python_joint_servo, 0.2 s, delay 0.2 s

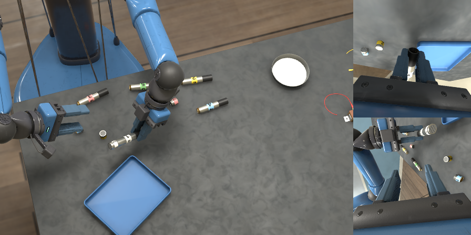R joints -8 30 69 59 -103 168, 547 43 195, -28 80 -53, 40 -40 -82, 50. L joints 10 10 93 26 -88 -68, 557 197 84, 30 -40 -87, 86 50 7, 19. Torso joints 732. Base. Camera 1209 155 1553, -42 9 -90, 13 99 4
right.servo_j([-0.148, 0.527, 1.198, 1.034, -1.806, 2.929])
right.gripper.move(0.050)
left.servo_j([0.167, 0.169, 1.624, 0.457, -1.538, -1.186])
left.gripper.move(0.019)
torso.move(0.732)
base.move(0.000, 0.000, 0.000)

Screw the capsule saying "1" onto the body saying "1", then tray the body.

right.servo_j([-0.148, 0.527, 1.197, 1.035, -1.807, 2.929])
left.servo_j([0.042, 0.470, 1.297, 0.233, -1.608, -0.914])
left.gripper.move(0.000)
